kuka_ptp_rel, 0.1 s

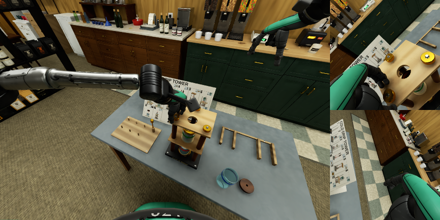R joints 88 64 -57 87 78 -82 -1, 559 -368 1210, 3 -12 -99, 95 32 -1, 95, tips 15 -9 124, 24 102 126, 6 102 126, -10 40 66, -21 39 60. L joints 97 33 -96 120 60 -62 59, 409 -42 1044, 0 0 -100, -80 60 0, 43, tips 17 -16 125, 23 -75 126, 6 -74 125, -10 -40 66, -21 -40 59. Torso joints 330. Base. Head 0 43. Camera 104 1 1388, 70 0 -72, 0 -100 0

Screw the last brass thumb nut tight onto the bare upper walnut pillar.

R: PTP_REL {A1 0.04, A2 -0.11, A3 -0.03, A4 -0.01, A5 -0.08, A6 -0.05, A7 0.07}
R: GRIP(95.6)
L: PTP_REL {A1 -0.01, A2 0.13, A3 -0.01, A4 0.03, A5 0.02, A6 0.08, A7 -0.08}
L: GRIP(41.0)
